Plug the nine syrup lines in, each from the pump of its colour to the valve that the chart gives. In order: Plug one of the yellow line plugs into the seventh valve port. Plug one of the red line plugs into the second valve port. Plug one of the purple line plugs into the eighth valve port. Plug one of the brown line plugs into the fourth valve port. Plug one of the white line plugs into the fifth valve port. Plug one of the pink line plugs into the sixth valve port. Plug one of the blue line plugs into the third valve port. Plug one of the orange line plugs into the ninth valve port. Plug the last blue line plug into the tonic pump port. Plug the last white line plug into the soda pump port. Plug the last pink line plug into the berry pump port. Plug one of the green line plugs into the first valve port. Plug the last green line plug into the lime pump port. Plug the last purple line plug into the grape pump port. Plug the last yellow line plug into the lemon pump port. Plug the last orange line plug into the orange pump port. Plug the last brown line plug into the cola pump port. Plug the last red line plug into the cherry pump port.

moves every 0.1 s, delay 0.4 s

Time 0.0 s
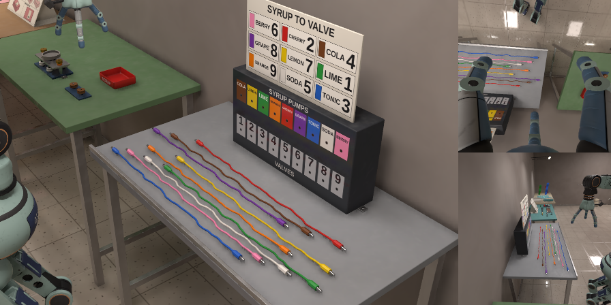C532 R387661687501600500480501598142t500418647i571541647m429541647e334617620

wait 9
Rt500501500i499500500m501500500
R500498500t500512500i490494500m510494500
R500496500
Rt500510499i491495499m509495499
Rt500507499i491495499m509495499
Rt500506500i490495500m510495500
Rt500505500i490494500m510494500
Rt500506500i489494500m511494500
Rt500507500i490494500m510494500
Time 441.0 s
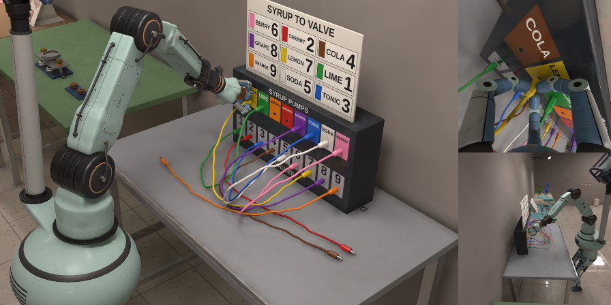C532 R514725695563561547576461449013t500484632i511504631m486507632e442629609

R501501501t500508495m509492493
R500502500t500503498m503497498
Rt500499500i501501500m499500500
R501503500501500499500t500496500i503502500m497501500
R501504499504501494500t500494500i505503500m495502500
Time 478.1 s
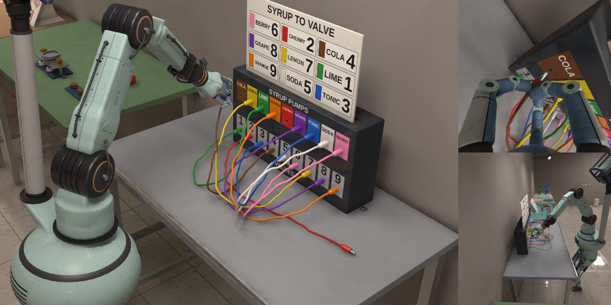C532 R497724703555568548580473446002t500486634i500500623m493511634e436628610

R504499503
R503499503
hold
hold
Rt500508495i501500501m503488493
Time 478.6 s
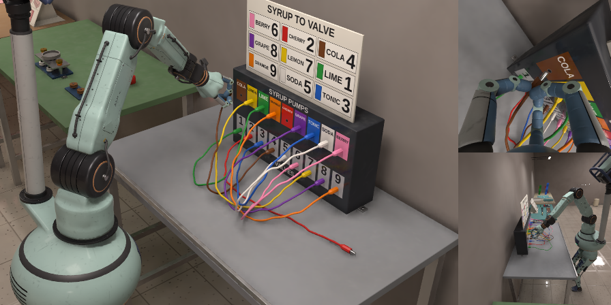C532 R498724704555568548580473446002t500486634i500500624m493511634e437628611

hold
R499499499
R495497496
R490495493
R486491491500499500500
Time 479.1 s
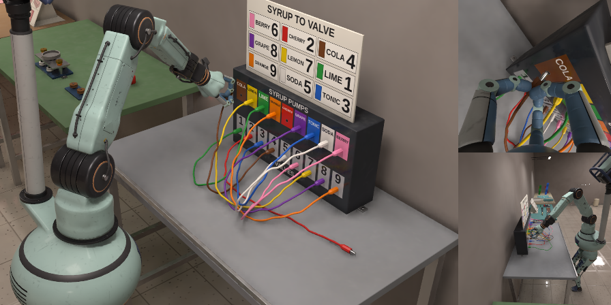C532 R499724704555568548580473446002t500486634i500500623m493511633e437629611

R482486490499498500500
R476479491499495500500
R469476492498493500500
R464486492498492500500i499499499m505488493
R460501492498490500500t500509494i498498498m506487491
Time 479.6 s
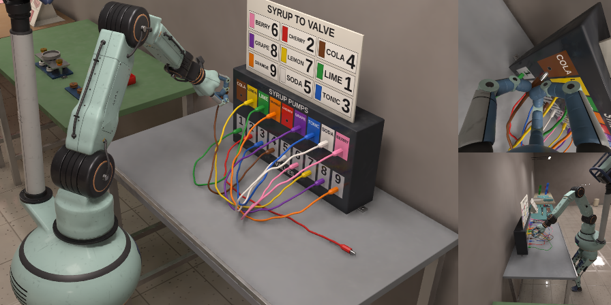C532 R493720701555568548580473447003t500486633i500500623m493511633e433624606

R460514493498490500500t500510494m508487491
R462521494499490499500t500509494i502502504m506487492
R463526495499489499500t500508495i504503505m504488493
R463528496498488499500m502488494
R465529497498486499500t500507496i504503505m503488494
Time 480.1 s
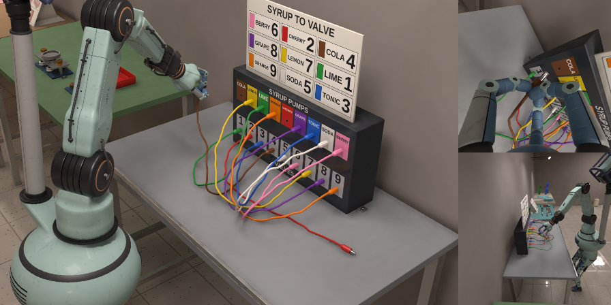C532 R473716697547569554588470462004t500486633i499498622m493511633e426618597

R466530499499485499500
R469531502499483500500t500508495i502502503m505488493
R471531506499482499500t500507495i502502503m504489494
R476530508499482499500t500508495i501501503m505488493
R480527510499481499500t500509494i500500502m507488492
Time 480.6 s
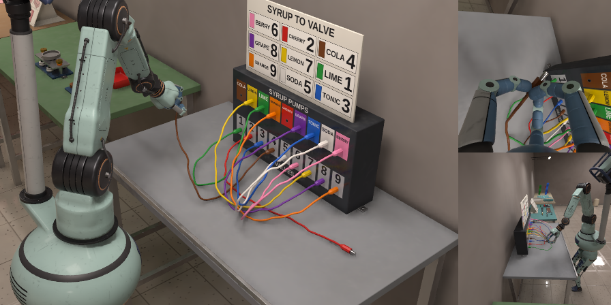C532 R453731695535569563593467484003t500486634i500499623m493511634e424619602

R483526511499480499500t500510493i499500500m508487490
R487523511499480500500
R490521511498481500500i500500501
R492519511497481499500m507487491
R493518511497481499500
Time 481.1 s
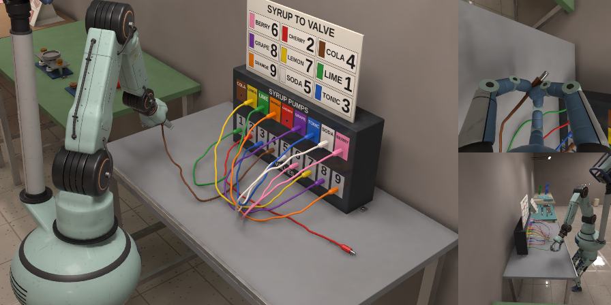C532 R439747700513570570592466517003t500486634i500499623m493511634e426627613

R495516510497481499500
R497515508496481499500
R497514506496482498500t500509494i502501502m504488493
R498515506496481498500t500507496i503501504m502489495
R498515505496482498500t500507495i503501503
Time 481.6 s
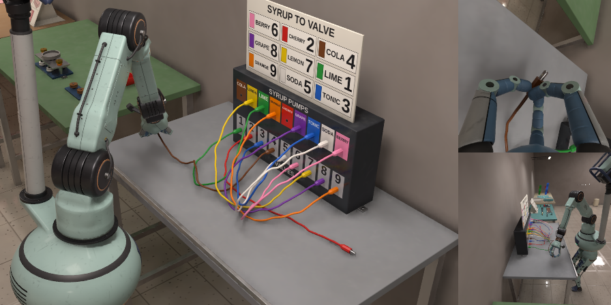C532 R434757705489574566580467550003t500486634i499499623m494511633e432635621

R499519503497487498500
R499521502498493499500
R499520501
R499515500
R500508500
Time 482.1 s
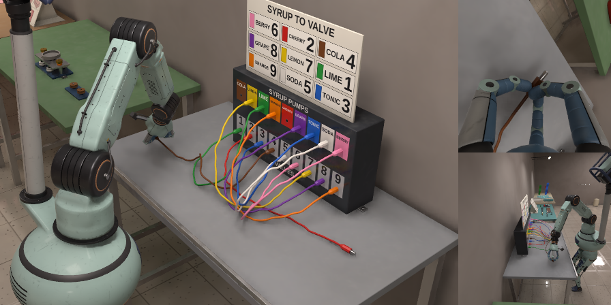C532 R432766708473579554559469575003t500486634i500499623m493511634e437644628

R500503500
hold
hold
Ri501500502m503491495
hold
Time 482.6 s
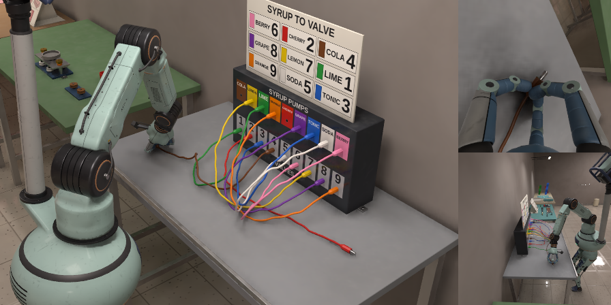C532 R432773708472580553557470576003t500486634i500499624m493511634e438648631

hold
Rt500507496i501500501m504494495
Rt500503498m501496498
Rt500499500i501500500m499500500
Rt500497500i502501500m497501500
Rt500495500i504503501m496502500
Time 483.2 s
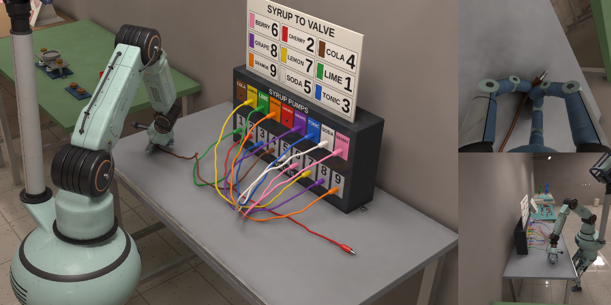C532 R432773708472580553557469576003t500486634i500499624m493511634e438648631

Rt500491500i513508505m489504500
Rt500494499i515509506m490501499
Ri513508506m492499499
Ri508506504
Ri505503503m498499500
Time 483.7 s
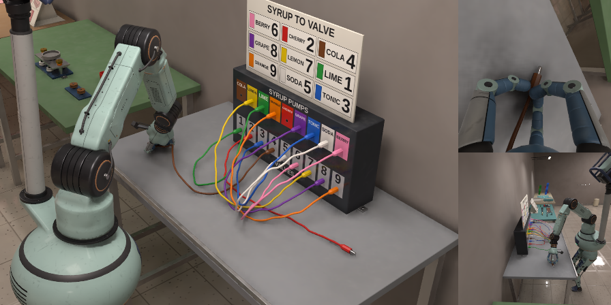C532 R432773708472580553557470576009t500482634i503501624m490513633e438648631

Ri503502502m499499500
hold
hold
hold
hold
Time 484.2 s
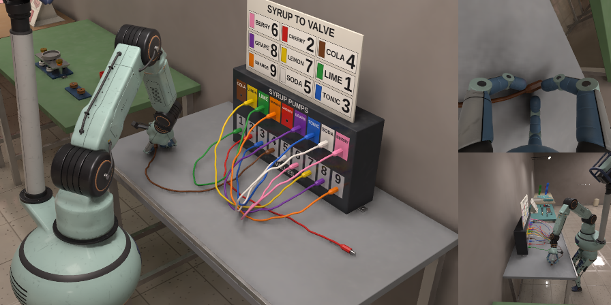C532 R432773708472580553557470576029t500477633i519511632m480512633e438648631

R500497500
R500493500
R500489500
R500486500
R502480496499500499500
R505475490496500498500
R506484488496500498500
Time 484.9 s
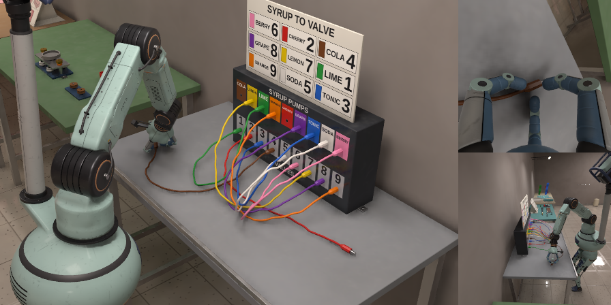C532 R432770708472580553557470576030t500477633i520511632m480512633e438646630

R506500490497500498500
R504509494497500499500
R502510497
R500507499
hold
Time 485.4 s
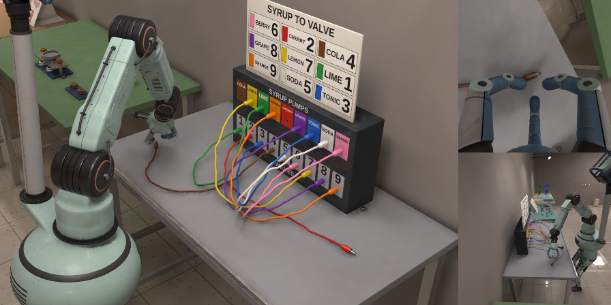C532 R434763703474583549556471578030t500477633i520511632m480512633e437640624

hold
R498503504500506500500
R496506507500513500500
R494508507500516500500
R495508507500516500500
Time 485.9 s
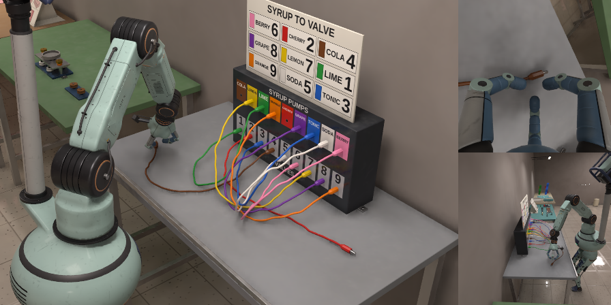C532 R434766703474584548556472578030t500477633i520511632m480512633e437641625

R495508508500516500500
R496508507500515500500
R497508505500511500500
R498507503500507500500
R499506502
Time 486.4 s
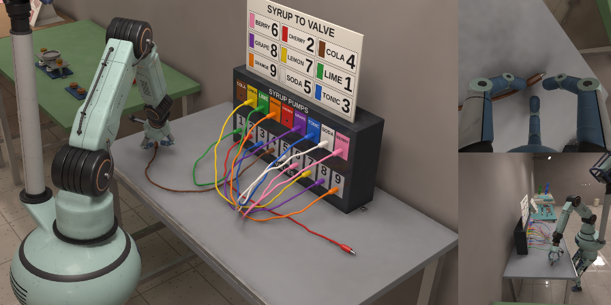C532 R432770707488584553575473560030t500477633i520511632m480512633e432643629

R500505501
R500504501
R500503500
R500502500
hold
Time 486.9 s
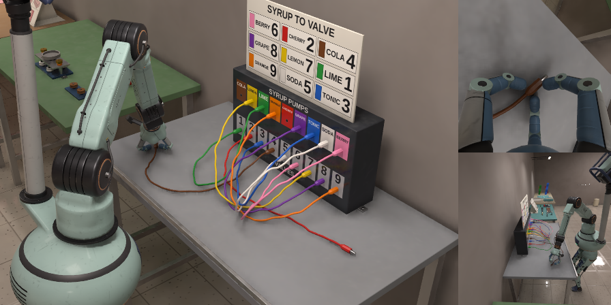C532 R431773709495584554582472551030t500477633i520511632m480512633e430645632

hold
R502500502t500505500i496498500m504497500
R503500503
R503501503t500505500i496498500m504497500
R502502502t500503500i496498500m505498500
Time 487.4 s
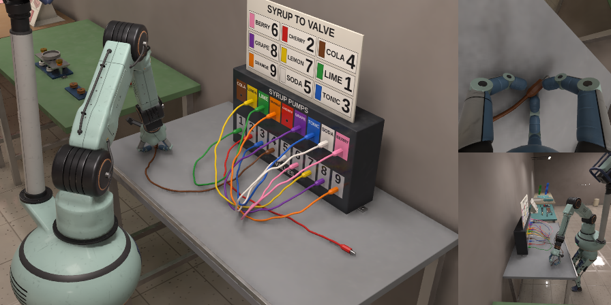C532 R431774709494584554582473551029t500478632i520511632m480512633e430646632

R501502501t500503500i496498500m505498500
R500503500t500499500i499500500m501500499
R500504500t500500498i497498498m502498497
Rt500501498i496497497m503497496
Ri496497498
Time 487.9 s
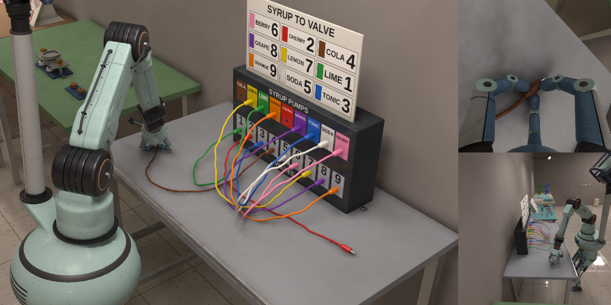C532 R432774710494584554582472551018t500483632i516509632m486509633e431646632

Rm503497499
hold
hold
R500497499507500501500i498499500m502497498
R500491498515500502500i498499501
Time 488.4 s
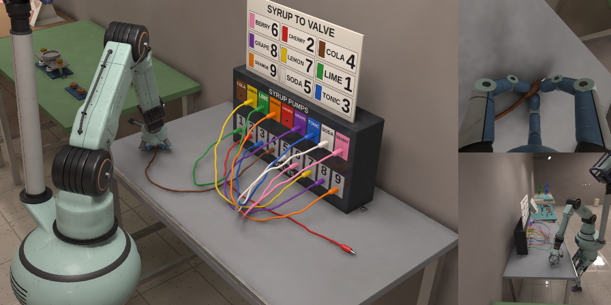C532 R432775710494584555582472551017t500484631i515508630m486508631e431647632

R502486499519500501500t500503500i497499500m503497498
R501485498519500501500t500504499i497499499m504496498
R501485498519501502500t500505498i496498498m504496497
R501484498518502502500t500505497i496498498m506494496
R501479497513506501500t500506497i497498498m507494495
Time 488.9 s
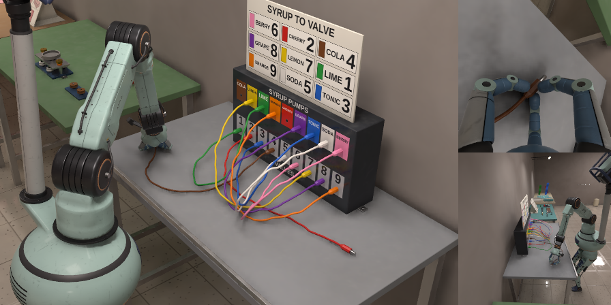C532 R432771710493572569582465545015t500483632i512507631m487508632e432646631

R501473495507511501500i497498499m508493495
R503469491502515502500t500507496m508492494
R508468487499518502500t500508495i497498499m509491493
R512467483498519502500m509491492
R515467481497518502500t500509494i497498498m510490491
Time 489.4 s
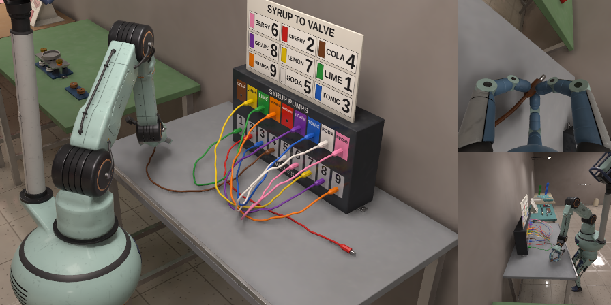C532 R433759708499552585586458527012t500484632i509505629m487508633e432643629

R520465482497519503500i496497498m510490490
R525465484497519504500t500510493m511489489
R529465488497518504500i497498499
R532466492497517504500i497499500m511488489
R535467496497516504500
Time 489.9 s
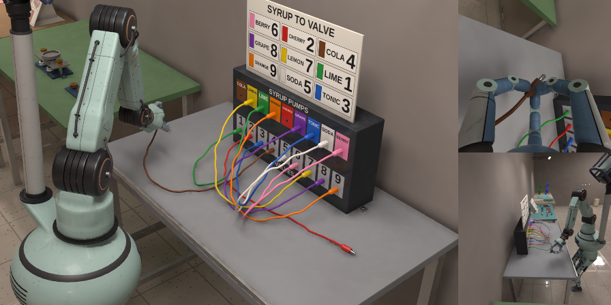C532 R441741700525555580592461498011t500484632i508504628m487508633e425627614

R537470500497515504500
R539471503498514504500i499500501m509488490
R540472505498514503500i498499501m511487489
R542476506498513503500t500508494i503502503m507489491
R543482507499513504500t500509494i502501503m509489491
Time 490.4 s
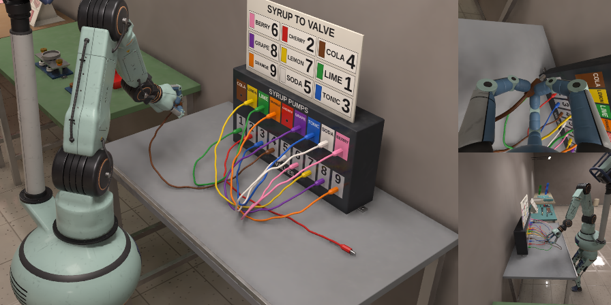C532 R460724695543562566590467471010t500484633i507504628m487508633e424618599

R544495508499513504500i503502504m508490492
R541510508499511504500i501500502m508490491
R531519507499507502500
R520521505t500510493i498499499m509489490
R514518505t500509493i500500501m508489491
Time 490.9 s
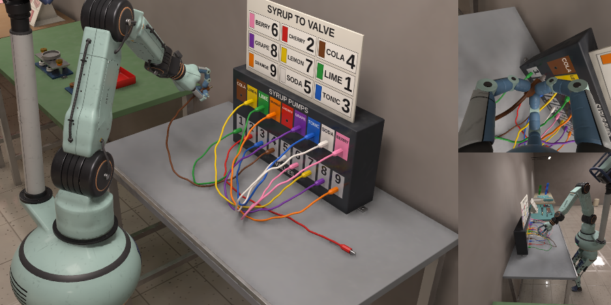C532 R484714698553567552582472451012t500484633i509505630m487508633e428619600

R511512507t500509494m508490492
R509507507i501500501
R508505506
R507502505
R505501504
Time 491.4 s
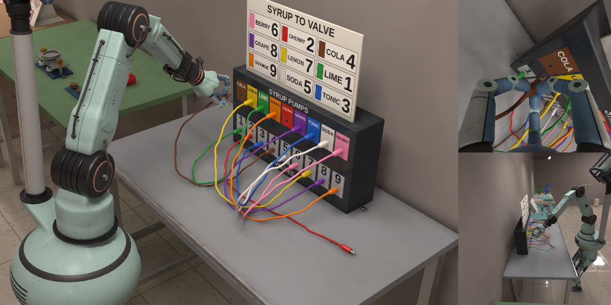C532 R495723701555569548580473446012t500484633i509505630m487508633e435626608

R504499503
R503499502
hold
R500500501
hold
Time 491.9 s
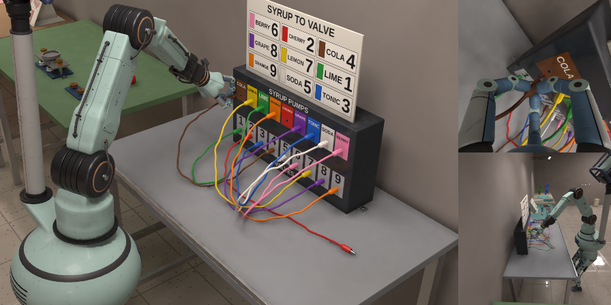C532 R499724704555568548580473446012t500484633i510505630m487508633e437628611

hold
R502501500500497500500
R505501500500495500500
R507501500500495500500
R506502501500495500500
R505502502
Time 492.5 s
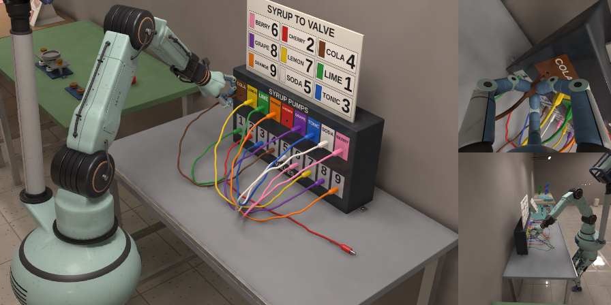C532 R499724705554568549581473447012t500484633i510505630m487508633e437629611

R504501502
R503501501
R503501501
R503500502
R503500502
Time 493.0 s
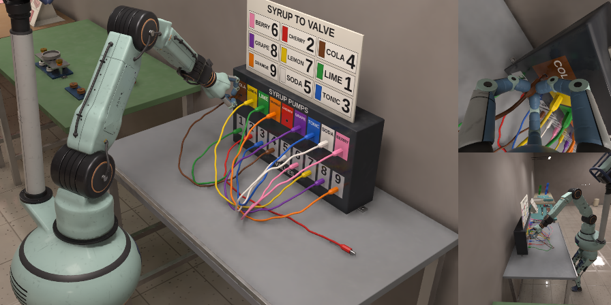C532 R502725705551568552584473453012t500484633i510505630m487508633e440630611

hold
hold
hold
R501499501
R501498502
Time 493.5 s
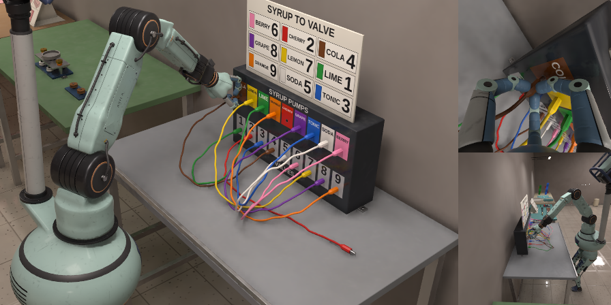C532 R504726706551569552584473453013t500484633i510505630m486508633e440630611

R502498502501501498500t500509493m509490491
R503499502503501496500t500510493i493497495m511490491
R504500502504501495500i492496493m512490490
R505500502504501495500i494498496m511489490
R504499503504500496500i498499499
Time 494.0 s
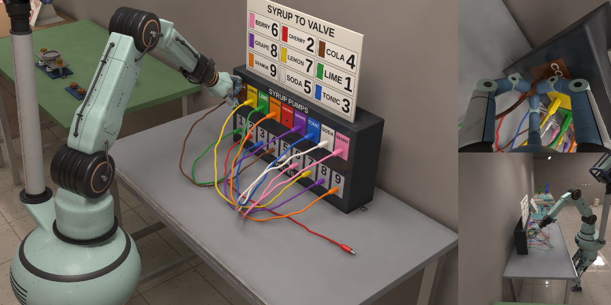C532 R504725706552568552583473452013t500484632i510505631m486507633e440630611

Rt500511494i495498498m515493490
hold
R502500501
hold
hold
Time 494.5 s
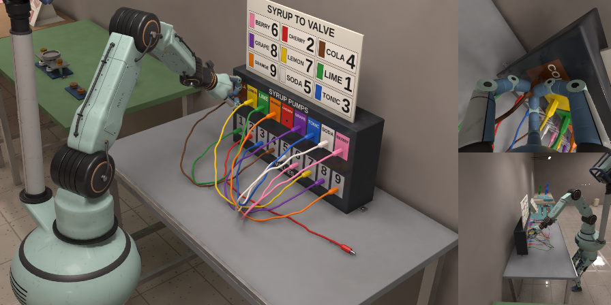C532 R505725707557561556581470450010t500484633i506503627m486507633e440631612

R500500500
R498500498
R496500497t500511493i495497497m516491489
R494499496500500499500t500508495i498499500m512492492
R491498496t500509494i496498498m513491490
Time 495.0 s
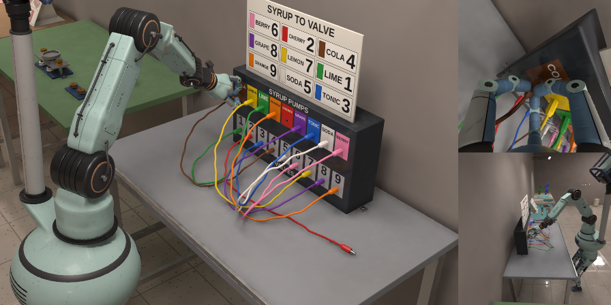C532 R505725707557560556581470450009t500485633i506503627m486508634e440631612

R490497496t500510493i495497498m514489489
R490497497t500509494i496498498m513490490
R492499498t500508495i497499500m511490491
R496500498i499500501
R499499499t500509494i502501504
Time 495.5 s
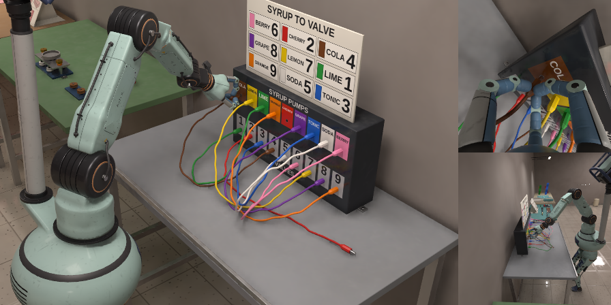C532 R502724705557560556581469450008t500486634i505503627m488510635e438629611

hold
hold
Rm507488492
hold
hold
